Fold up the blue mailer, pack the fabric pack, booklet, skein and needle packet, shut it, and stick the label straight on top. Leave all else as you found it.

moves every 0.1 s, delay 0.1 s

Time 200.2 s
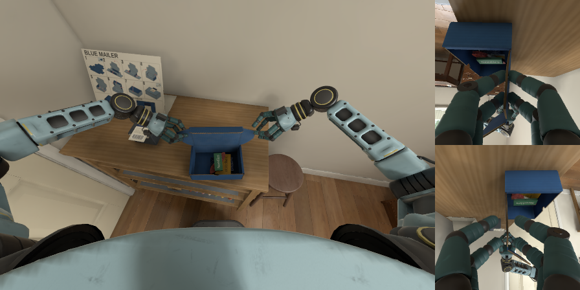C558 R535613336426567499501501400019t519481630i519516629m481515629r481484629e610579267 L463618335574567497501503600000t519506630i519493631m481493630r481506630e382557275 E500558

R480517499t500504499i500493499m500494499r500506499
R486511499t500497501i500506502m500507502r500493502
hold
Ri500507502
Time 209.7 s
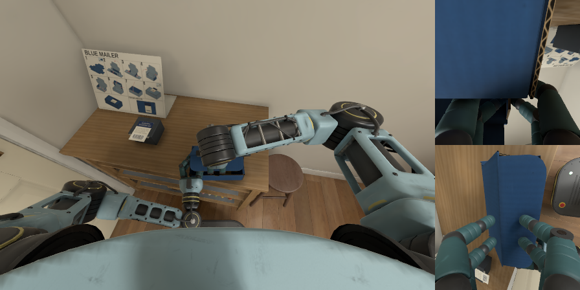C558 R496613307500592539501539408032t519475631i519524631m481524631r481475631e571566302 L472631314496495600400503496000t519508631i519495630m481494630r481507630e407601269 E500558

R500506499503500500500 Lt500482490i499523485r499475484
Ri500502500
hold
hold
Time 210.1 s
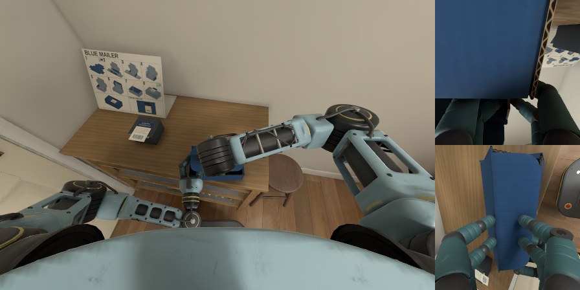C558 R496615307500591542501542409032t519475631i519524631m481524631r481475631e570566302 L472631314496495600400503496000t519507630i519494630m481494630r481507630e407601269 E500558

Ri500502501
Ri500502501 Lt500483491i499523486m499524485r499476485
Ri500502501 Lt500492496i500511494m500512494r500488494
Lt500501500i500499500m500499500r500501500
Ri500502501 Lt500502500i500498500m500498500r500502500
Lt500504500i500496500m500496500r500504500
Lt500509500i500489500m500490500r500510500
Lt500510500m500490501r500511500
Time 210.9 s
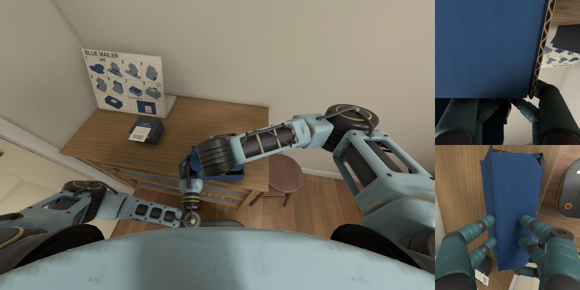C558 R496615307500591542501542409033t519475631i519525631m481524631r481475631e570566302 L472631314496495600400504496003t519511631i519492630m481491630r481509631e407601269 E500558

Ri500502500 Lt500507500r500507501
Lt500502500r500503500
L501500487e498505490
L501502467500501501500i500499501e496512473
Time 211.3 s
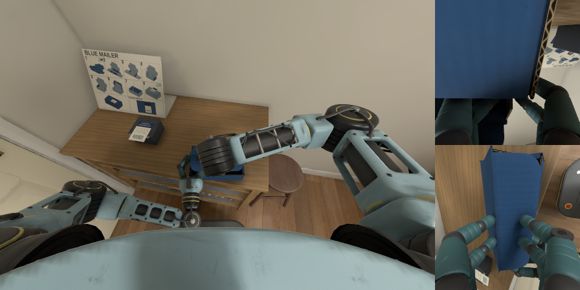C558 R496615307500591542501542409034t519475631i519525631m481524631r481475631e570566301 L472631314496495600400504496021t519520631i519482630m481482631r481519631e407601269 E500558

R501502499503500500500i500501500 L501504450e494517457
R501506498506500500500 L501504442t500499500m500501500e495517448
R501509498510500500500 L486506453487502499500t500498499i500504499m500504499r500497499e474500446
R500511498511500501500i500499500m500499500r500502500 L462510472467505496500t500492497i500513495m500514495r500487496e443467459
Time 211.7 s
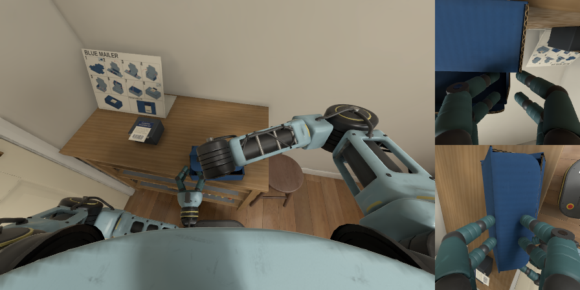C558 R496616307500589546501546411034t519475631i519526631m481524631r481475631e570567302 L472632298497496600400503497021t519519631i519481631m481482631r481519631e403606252 E500558

R500508498509500501500t500504500i500492499m500494499r500507499 L446514499458506494500t500497499i500506498m500505498r500496499
R499505499t500505499i500490498m500492498r500509498 L444516524463506493500t500492498i500513495m500513495r500488496
Rt500506499i500489498m500491498r500510498 L453516546469504494500t500500501i500501501m500501501r500499501
Rt500506499i500491498m500493499r500509498 L464511561470504495500t500494499i500510497m500510497r500490497
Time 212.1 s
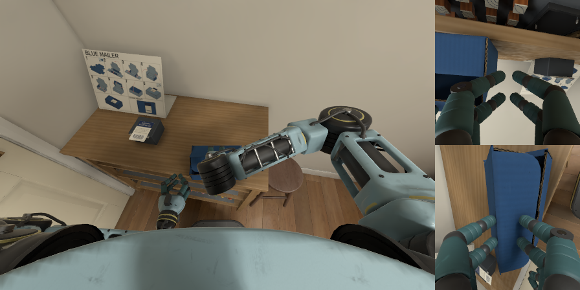C558 R496619307499584554500554416027t519478630i519521630m481519629r481479630e569568302 L455639300505540591400509501003t519512629i519492628m481493627r481509628e381585249 E500558

Rt500504499i500496499m500497500r500506499 L476504568466504496500t500504502i500491504m500491504r500507503
Rt500502500i500499500m500499501r500503500 L487497571464505495500t500504502
R501500499i500502501m500500501r500502500 L500491572463506493500
Rt500500501i500501501m500501501r500501500 L513487573465507491500e517489554
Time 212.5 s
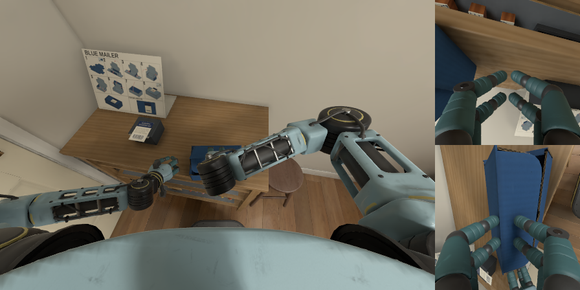C558 R496619307499584554500554416019t519481630i519517630m481517630r481482630e569568302 L447642323511573568401514501011t519514631i519487631m481487631r481513630e377573258 E500558

L528486567469508487500
L541488558474509483500
Rr500501500 L553494542477510476500
L561501526479511469500
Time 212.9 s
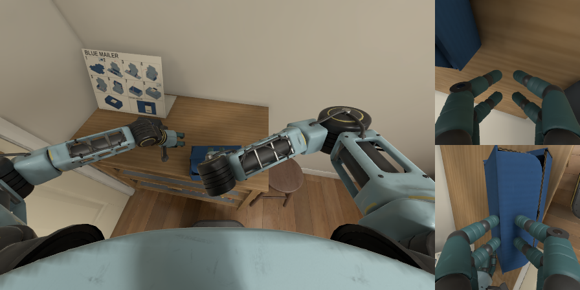C558 R496619306499584554500554416021t519481631i519518630m481517630r481481631e569568301 L457639346529589536405530503014t519515631i519485631m481485631r481515631e388573277 E500558

L565512509479511463500
L563524494478512459500
Ri500501501m500502501 L549525488482509466500
L529517489489505479500
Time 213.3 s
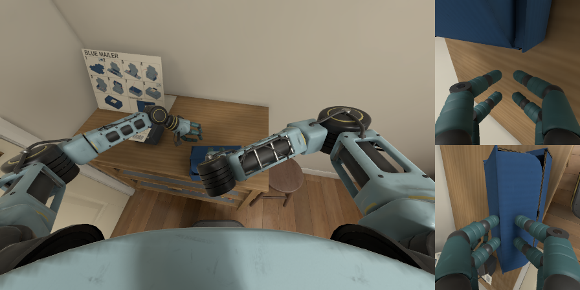C558 R496619306499584554500554416021t519481631i519518630m481517630r481481631e569568301 L479642349568573507427568502015t519515631i519484631m481484631r481515631e403585284 E500558

hold
Rt500495500i500506500m500506500r500495500
Rt500501500i500501500m500501500r500501500
Rt500496500i500505500m500505500r500496500
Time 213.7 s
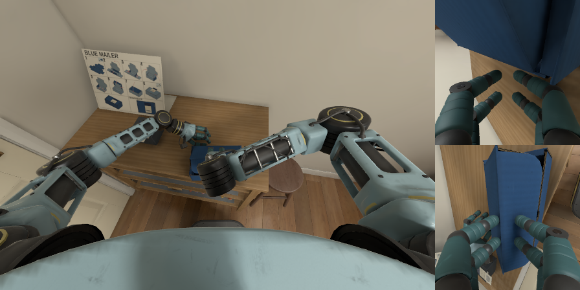C558 R496619306499584554500554416024t519479631i519519631m481520631r481480631e569568301 L484645347577564501436577499015t519515631i519484631m481484631r481515631e405587283 E500558

Rt500497500i500506500m500504500r500496500
Rm500505500
Ri500506501m500504501 L501500498
Ri500501501
